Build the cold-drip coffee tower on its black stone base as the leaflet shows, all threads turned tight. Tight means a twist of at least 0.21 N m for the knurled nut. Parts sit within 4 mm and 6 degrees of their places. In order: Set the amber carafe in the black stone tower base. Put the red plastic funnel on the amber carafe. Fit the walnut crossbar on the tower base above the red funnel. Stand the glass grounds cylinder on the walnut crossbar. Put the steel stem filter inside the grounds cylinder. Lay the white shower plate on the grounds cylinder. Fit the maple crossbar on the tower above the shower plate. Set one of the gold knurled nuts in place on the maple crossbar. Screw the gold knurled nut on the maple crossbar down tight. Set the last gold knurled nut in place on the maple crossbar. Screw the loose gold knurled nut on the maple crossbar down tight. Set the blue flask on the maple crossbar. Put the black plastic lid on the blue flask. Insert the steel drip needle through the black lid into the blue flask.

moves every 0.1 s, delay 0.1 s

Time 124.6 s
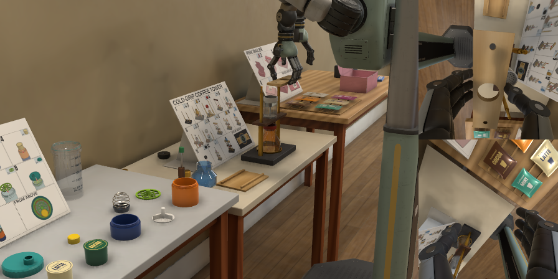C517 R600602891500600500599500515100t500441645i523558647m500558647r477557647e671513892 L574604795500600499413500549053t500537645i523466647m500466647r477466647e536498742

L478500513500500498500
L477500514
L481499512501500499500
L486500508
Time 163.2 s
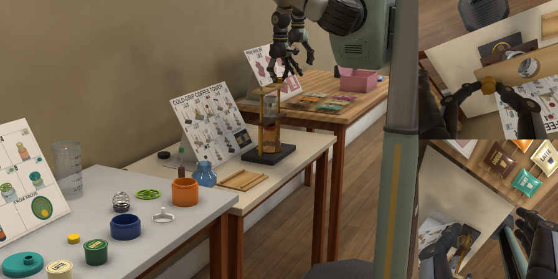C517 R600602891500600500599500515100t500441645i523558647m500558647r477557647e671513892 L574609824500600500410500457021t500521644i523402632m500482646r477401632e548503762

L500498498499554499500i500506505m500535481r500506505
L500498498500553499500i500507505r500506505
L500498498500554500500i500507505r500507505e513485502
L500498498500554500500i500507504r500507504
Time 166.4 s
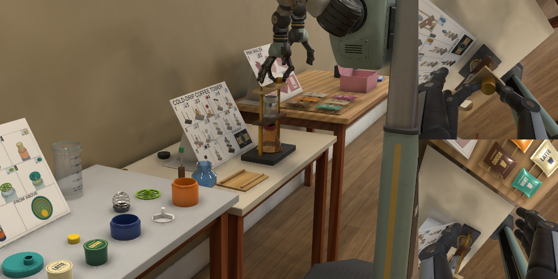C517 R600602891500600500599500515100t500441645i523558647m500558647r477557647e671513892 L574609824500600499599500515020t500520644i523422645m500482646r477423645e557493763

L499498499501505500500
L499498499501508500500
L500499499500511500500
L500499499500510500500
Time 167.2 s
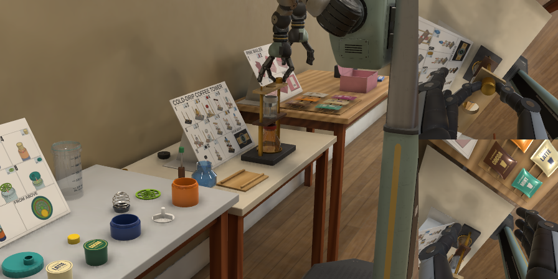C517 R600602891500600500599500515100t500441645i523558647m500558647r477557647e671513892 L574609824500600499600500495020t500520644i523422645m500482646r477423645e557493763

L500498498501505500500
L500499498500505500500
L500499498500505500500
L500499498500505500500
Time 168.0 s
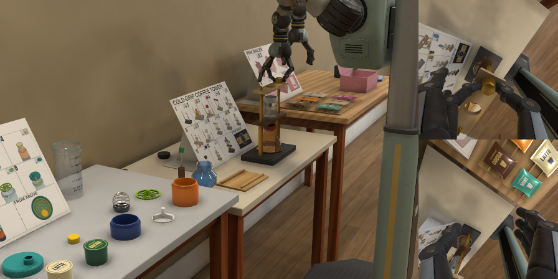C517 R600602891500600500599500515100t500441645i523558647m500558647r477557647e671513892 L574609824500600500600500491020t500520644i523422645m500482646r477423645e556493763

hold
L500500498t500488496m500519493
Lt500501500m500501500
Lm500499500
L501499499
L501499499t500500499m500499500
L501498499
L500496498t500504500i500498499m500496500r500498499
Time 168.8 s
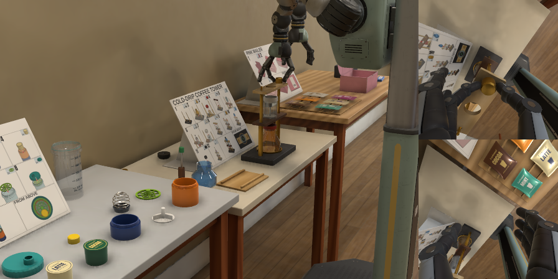C517 R600602891500600500599500515100t500441645i523558647m500558647r477557647e671513892 L574609824500600500600500490026t500523644i523422645m500479646r477423645e557493763

L500492498t500509500i500487493m500490500r500488494
L500483498500499500500t500515500i500484490m500487500r500483491
L497474496500495500500t500514500i500483489m500487500
L485472487501483500500i500487491m500491500r500487491
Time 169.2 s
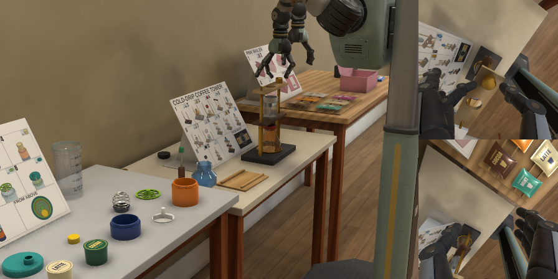C517 R600602891500600500599500515100t500441645i523558647m500558647r477557647e671513892 L573602824500600500600500493048t500534645i523408637m500468646r477408638e557489760

L471475479501470500500t500505500r500490492
L462482473500460499500i500494495
L459488471500456499500r500495496
L459493471500455500500
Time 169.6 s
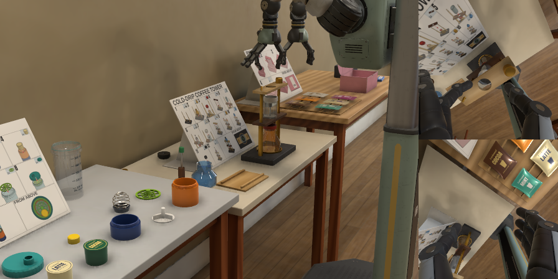C517 R600602890500600500599500515100t500441645i523558647m500558647r477557647e671513892 L558594814501600500588499547057t500538645i523400631m500463646r477399630e546487745

L459495470500454500500i500497497
L459496471500454500500
L459496471500455500500e483507471
L458498470500455500500
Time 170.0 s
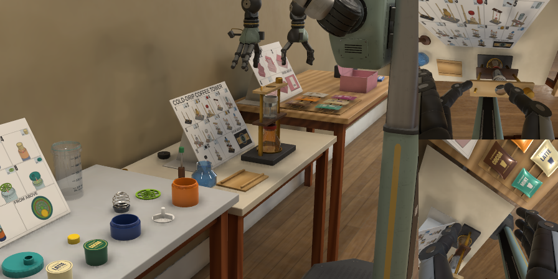C517 R600602891500600500599500515100t500441645i523558647m500558647r477557647e671513892 L539592801501600501537499593058t500539645i523400632m500463646r477397629e536490730

L458499470500455500500
L458500470500454500500
L458500471500454501500
L459500471500455501500
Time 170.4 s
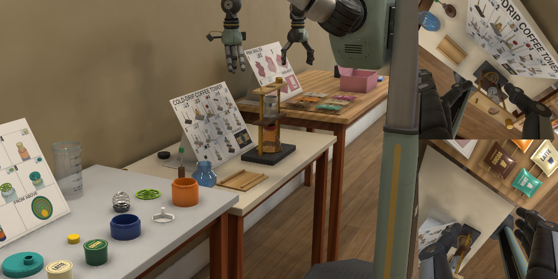C517 R600602890500600500599500515100t500441645i523558647m500558647r477557647e671513892 L520592789501600502468499595058t500539645i523400632m500463646r477397629e529496717

L459501471500455501500e492510479
L459503471500455501500e493511482
L459503471500455500500e493513484
L459505471500455500500e493515486
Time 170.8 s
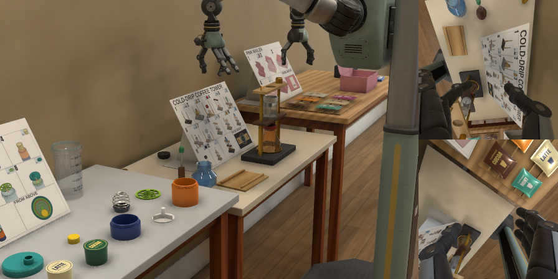C517 R600602891500600500599500515100t500441645i523558647m500558647r477557647e671513892 L501594777500600502414499551058t500539645i523400632m500463646r477397629e526501707

L460508471500455501500e494514489
L461513472500456501500
L463516475500460501500
L475519482500473501500
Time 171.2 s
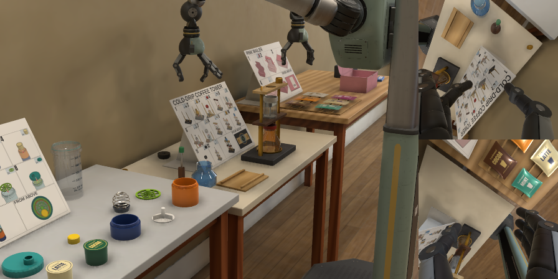C517 R600602890500600500599500515100t500441645i523558647m500558647r477557647e671513892 L483599765499600502401499488058t500539645i523400632m500463646r477397629e523508703

L488519490500486501500
L497512496
L501503499500499501500
hold
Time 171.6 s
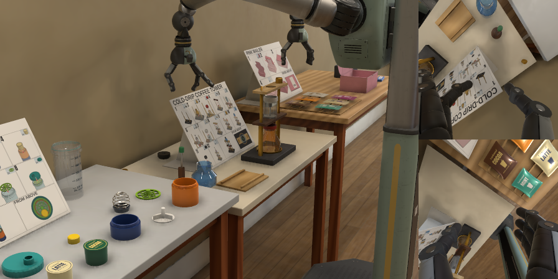C517 R600602890500600500599500515100t500441645i523558647m500558647r477557647e671513892 L480605763498600501403499475058t500539645i523400632m500463646r477397629e522512702

hold
hold
B505505500
B515513500
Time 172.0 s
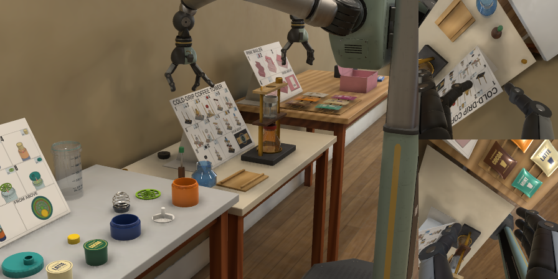C517 R600602890500600500599500515100t500441645i523558647m500558647r477557647e670513891 L480604762498600501403498475058t500539645i523400632m500463646r477397629e521512702

B525521500
B534528500
B541534500
B545538500
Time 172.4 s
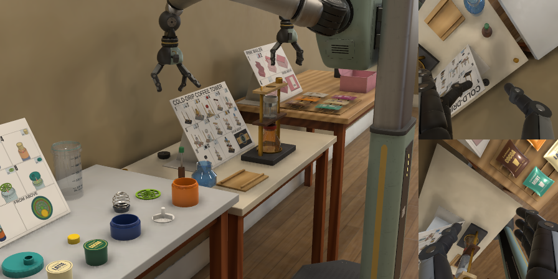C517 R581602887500600500599500515100t500441645i523558647m500558647r477557647e651513888 L461605759498600501403498475058t500539645i523400632m500463646r477397629e503512699

B546540500
B545539500
B541535500
B536530500
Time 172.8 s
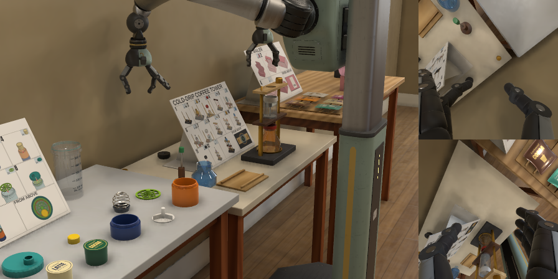C517 R555602882501600500599499515100t500441645i523558647m500558647r477557647e627513883 L435605754498600502403499475058t500539645i523400632m500463646r477397629e477512694

B529524500
B520517500
B510508500
hold
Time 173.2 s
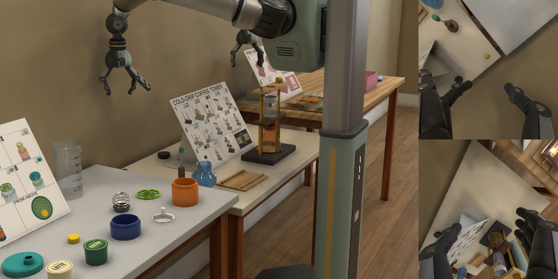C517 R543602879501600500599499515100t500441645i523558647m500558647r477557647e615514881 L423605752498600502403499475058t500539645i523400632m500463646r477397629e465511691

hold
hold
hold
L497502499
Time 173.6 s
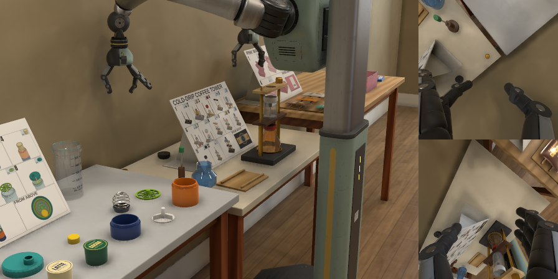C517 R545602880500600500599500515100t500441645i523558647m500558647r477557647e615513881 L424604752498600501403498475058t500539645i523400632m500463646r477397629e466512692

hold
hold
hold
hold
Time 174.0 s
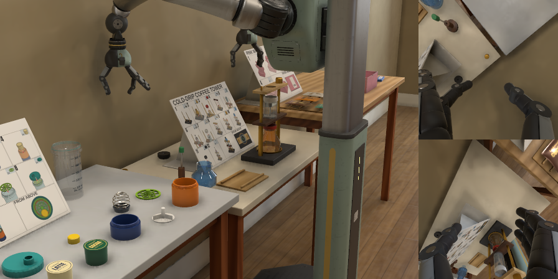C517 R544602880501600500599500515100t500441645i523558647m500558647r477557647e615513881 L424605752498600501403498475058t500539645i523400632m500463646r477397629e465512692

L501513499
L501529499
L501544498
L501554497
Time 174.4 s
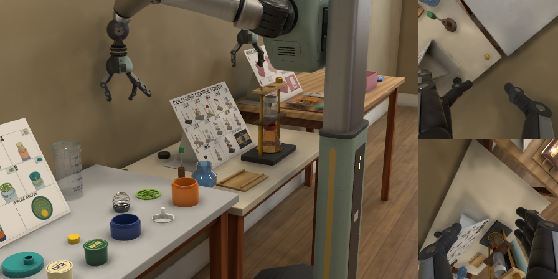C517 R544602880500600500599500515100t500441645i523558647m500558647r477557647e615513881 L424616752498600501403498475058t500539645i523400632m500463646r477397629e464518693

L502559497
L502560498
L502559499
L501560499
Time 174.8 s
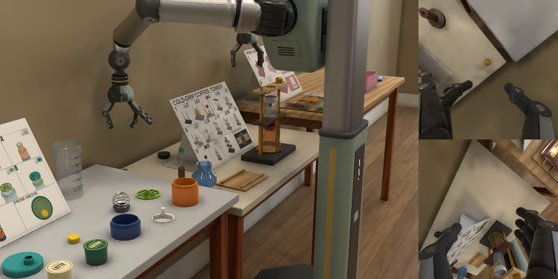C517 R544602880500600500599500515100t500441645i523558647m500558647r477557647e615513881 L424643752498600501403499475058t500539645i523400632m500463646r477397629e461533697

L500558499
L501554500
L501541500
L501527499
